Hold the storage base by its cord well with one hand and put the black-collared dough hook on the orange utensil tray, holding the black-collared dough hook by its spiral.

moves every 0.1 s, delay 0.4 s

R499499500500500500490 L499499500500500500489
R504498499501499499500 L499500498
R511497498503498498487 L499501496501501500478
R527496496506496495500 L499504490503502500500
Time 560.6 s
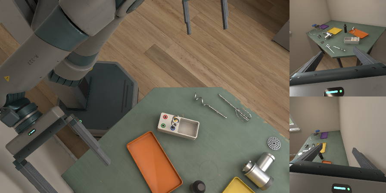C567 R464647260563540433422522441128e486589349 L560689396513547413401508489128e533719511

R544496493510493492489 L499507483506504500467
R559502494513491489500 L498509473508505500500
R566513497516489488489e517512492 L498511466509506500471
R564526504518488487500 L497513460509506501500
R557537512519488487490 L497513458509506501489
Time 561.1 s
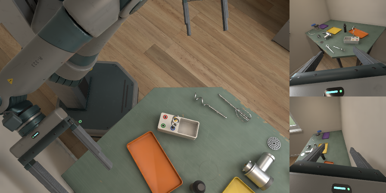C567 R469646259566540436425527440097e488590349 L560690395512548413401508491127e534719510

R547545518520488488500 L496513456509506501500
R537551522520488489489e492498464 L496513456509506500489
R529552525521487490500e481493458 L497513456508506500500
R524551528521487490489e480496452 L497513456507505500489
R519549530522487491500e485503447 L496513457507505500500
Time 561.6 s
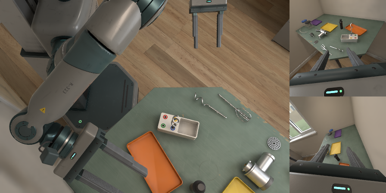C567 R495655259580541457441552439076e494594345 L559695380504559419400508500074e540713497

R517547531522487492490e478503444 L497514457506505500489
R515544531522486494500e476505443 L497514457506504500500
R512540531522486495489e480511444 L497514457506504500489
R510537530522486496500 L496515457506504500500
R510534530522486496490 L497516458505504501500
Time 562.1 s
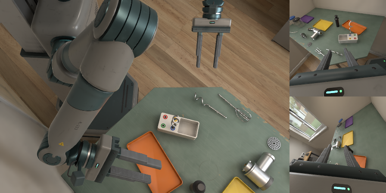C567 R506676268591537483460576449044e488594328 L558701362498567426401507509041e544708479

R510531529522486497500 L498517458505504501500
R509529528522486498497e497526457 L497517459505504500500
R508526527521485500500e494524461 L497519459505504500500
R507522526521485500500 L496520460504504500500
R507519525521484501500 L496521461504504500500
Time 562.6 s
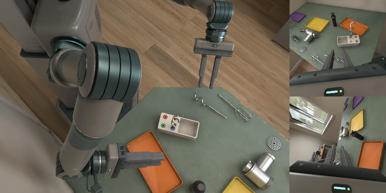C567 R512692280595530511474591469023e481599305 L557708344492573432401504516030e545704462

R507516524521484502500e500525472 L496523462504503500500
R507513523520484503500e491520473 L497524465504503500500
R505511521520484503500e490519474 L496525469504503500500
R504508519519484504500e496521478 L496523475503503500500
R503506517519484505500 L496520481502502500500
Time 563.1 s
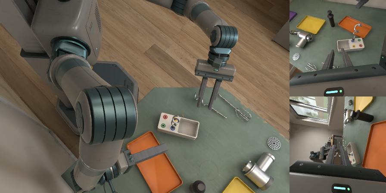C567 R516702290590522539480598493020e479609289 L556716327488578438403502522030e543701444

R503504515518483506500 L498516487
R502502513518483506500e499521481 L498511491501501500500
R500500511517483506500e493520479 L499506495
R498499508515485506500e495518482
R497498505512487505500e502516489 L498500500
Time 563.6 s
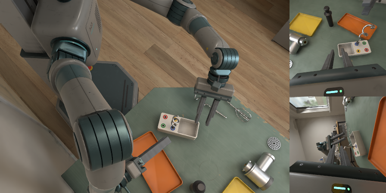C567 R519707297577511562474595515020e477617280 L554726316485580443404500527030e538700431

R498498504508491504500e504513493
R498498503505494503500
hold
R498499501
hold
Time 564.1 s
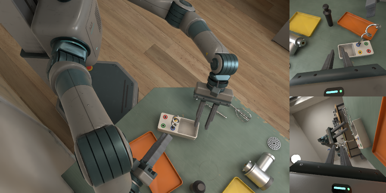C567 R519707301561501579462588529020e477624273 L554729314484581444404500527030e537700428

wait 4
R499498502 L499498501
R498497502 L498497502
hold
R498498502
hold
hold
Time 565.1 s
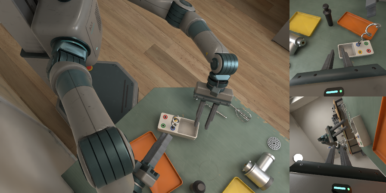C567 R519707301558499581459586530020e477626273 L554729314484581443404500527030e537700428

hold
R502499507 L498505499
R506499513 L497511498500499500500
R512499522 L495520494
R516498527 L495525492
R517498528 L495526491
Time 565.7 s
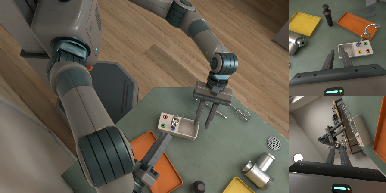C567 R519707301558499581459586530020e477625273 L554728314484581443404500527030e537700429

R515499525 L496524492
R511499520 L497518494
R508499514 L498513496
L498507498
hold
